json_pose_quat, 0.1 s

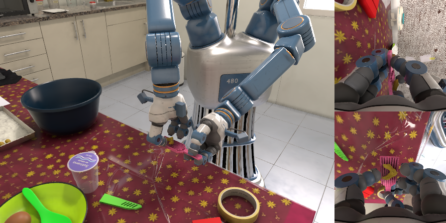R 586 -355 105, 5 4 -100, -69 73 -1, 30, tips 0 -27 108, 15 25 110, -15 25 110. L 635 -297 88, 68 -70 -22, 15 -17 97, 0, tips 0 11 116, 15 -10 120, -15 -10 120. Camera 1105 -419 466, -87 10 -48, 12 99 -1
{"right": {"position": [0.586, -0.355, 0.105], "rotation": [0.034, -0.369, 0.929, 0.011], "gripper": 0.030, "thumb": [0.000, -0.027, 0.108], "index": [0.015, 0.025, 0.110], "middle": [-0.015, 0.025, 0.110]}, "left": {"position": [0.635, -0.297, 0.088], "rotation": [0.575, 0.727, 0.289, 0.239], "gripper": 0.000, "thumb": [0.000, 0.011, 0.116], "index": [0.015, -0.010, 0.120], "middle": [-0.015, -0.010, 0.120]}}

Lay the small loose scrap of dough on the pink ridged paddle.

{"right": {"position": [0.587, -0.355, 0.105], "gripper": 0.033, "thumb": [0.000, -0.028, 0.108], "index": [0.015, 0.027, 0.110], "middle": [-0.016, 0.027, 0.110]}, "left": {"thumb": [0.000, -0.003, 0.105], "index": [0.015, 0.004, 0.112], "middle": [-0.015, 0.005, 0.111]}}
